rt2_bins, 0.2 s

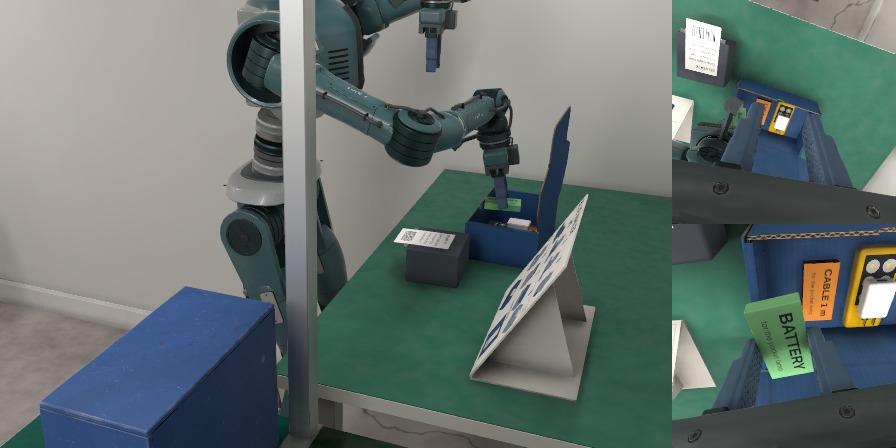R 477 2 140, 21 1 -98, -8 100 0, 39. L 299 80 400, 1 0 -100, 0 100 0, 35. Base. Camera 615 -1631 753, -27 88 -39, 95 30 0

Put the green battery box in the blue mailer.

0 132 157 121 128 127 101 169 128 128 128 128 128 128 175 128 128 128
